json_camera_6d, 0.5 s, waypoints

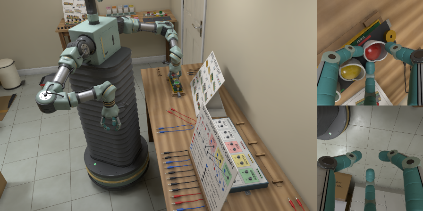R -253 118 1412, 2 82 57, -9 57 -81, 35, tips 0 -25 147, 22 13 147, -22 13 147. L 117 -229 1922, -1 45 89, -11 -89 44, 37, tips 0 37 147, 19 -11 146, -17 -10 147. Base. Camera 1016, -4 -81 -58
{"right": {"position": [-0.253, 0.118, 1.412], "rotation": [0.996, 0.036, -0.085, -0.090, 0.574, -0.814], "gripper": 0.035, "thumb": [0.000, -0.025, 0.147], "index": [0.022, 0.013, 0.147], "middle": [-0.022, 0.013, 0.147]}, "left": {"position": [0.117, -0.229, 1.922], "rotation": [-0.993, 0.097, -0.061, -0.114, -0.888, 0.445], "gripper": 0.037, "thumb": [0.000, 0.037, 0.147], "index": [0.019, -0.011, 0.146], "middle": [-0.017, -0.010, 0.147]}, "base": [0.000, 0.000, 0.000]}

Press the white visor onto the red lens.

{"right": {"position": [-0.252, 0.117, 1.412], "rotation": [0.996, 0.037, -0.084, -0.090, 0.574, -0.814], "gripper": 0.035, "thumb": [0.000, -0.025, 0.147], "index": [0.022, 0.013, 0.147], "middle": [-0.022, 0.013, 0.147]}, "left": {"position": [0.116, -0.231, 1.920], "rotation": [-0.999, 0.051, -0.005, -0.048, -0.888, 0.458], "gripper": 0.035, "thumb": [0.000, 0.034, 0.147], "index": [0.018, -0.011, 0.146], "middle": [-0.018, -0.010, 0.147]}, "base": [0.000, 0.000, 0.000]}
